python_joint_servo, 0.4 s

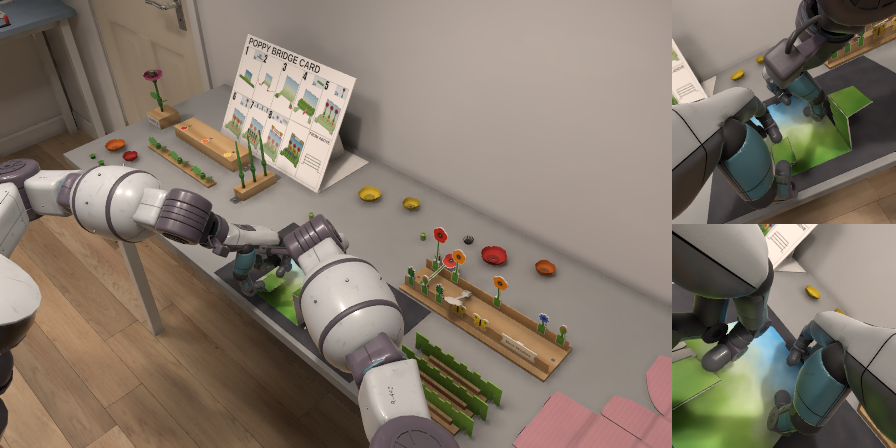R joints 115 14 -86 95 54 -63 45, 750 233 1, 2 2 -100, 75 66 3, 25, tips 24 27 133, 25 90 135, 9 55 93. L joints 85 71 -51 136 48 -79 78, 625 262 40, 4 -18 -98, -97 -24 0, 15, tips 24 -35 133, 26 -86 135, 9 -55 83. Torso joints 290. Base. Camera 322 -577 922, 37 67 -64, 85 -52 -4
right.servo_j([2.007, 0.245, -1.501, 1.650, 0.943, -1.095, 0.778])
right.gripper.move(0.025)
right.move_thumb(0.024, 0.027, 0.133)
right.move_index(0.025, 0.090, 0.135)
right.move_middle(0.009, 0.055, 0.093)
left.servo_j([1.486, 1.245, -0.896, 2.375, 0.843, -1.376, 1.363])
left.gripper.move(0.015)
left.move_thumb(0.024, -0.035, 0.133)
left.move_index(0.026, -0.086, 0.135)
left.move_middle(0.009, -0.055, 0.083)
torso.move(0.290)
base.move(0.000, 0.000, 0.000)

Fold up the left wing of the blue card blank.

right.servo_j([2.005, 0.242, -1.504, 1.646, 0.942, -1.095, 0.777])
right.gripper.move(0.026)
right.move_thumb(0.024, 0.026, 0.133)
right.move_index(0.024, 0.092, 0.136)
left.servo_j([1.522, 1.269, -0.872, 2.376, 0.899, -1.423, 1.307])
left.gripper.move(0.012)
left.move_thumb(0.023, -0.037, 0.133)
left.move_index(0.026, -0.084, 0.134)
left.move_middle(0.009, -0.055, 0.084)
